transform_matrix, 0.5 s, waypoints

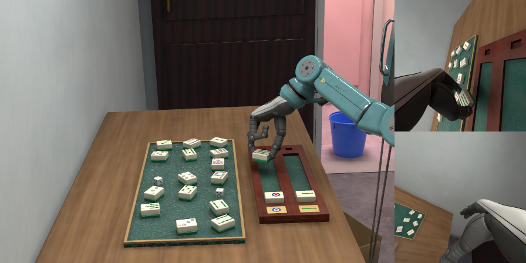R 470 24 1391, 0 0 -100, 100 0 0, 96, tips 15 -12 123, 21 106 124, 4 106 125. L 398 276 870, 8 40 -91, -98 19 0, 22, tips 15 -20 124, 15 -70 125, 7 -44 63. Base. Camera 33 1584 1424, 35 -87 -35, -93 -36 -5
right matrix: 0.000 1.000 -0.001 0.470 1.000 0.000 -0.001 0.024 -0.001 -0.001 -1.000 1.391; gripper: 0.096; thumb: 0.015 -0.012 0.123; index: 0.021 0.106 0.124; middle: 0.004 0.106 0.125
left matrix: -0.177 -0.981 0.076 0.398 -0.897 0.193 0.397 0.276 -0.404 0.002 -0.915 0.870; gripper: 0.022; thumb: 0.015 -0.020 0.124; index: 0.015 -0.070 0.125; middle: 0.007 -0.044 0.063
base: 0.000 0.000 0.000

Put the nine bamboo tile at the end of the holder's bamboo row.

right matrix: 0.000 1.000 0.000 0.469 1.000 0.000 0.000 0.025 0.000 0.000 -1.000 1.391
left matrix: 0.286 -0.949 -0.132 0.355 -0.867 -0.315 0.387 0.173 -0.409 0.003 -0.913 0.861; gripper: 0.007; thumb: 0.016 -0.033 0.121; index: 0.017 -0.057 0.122
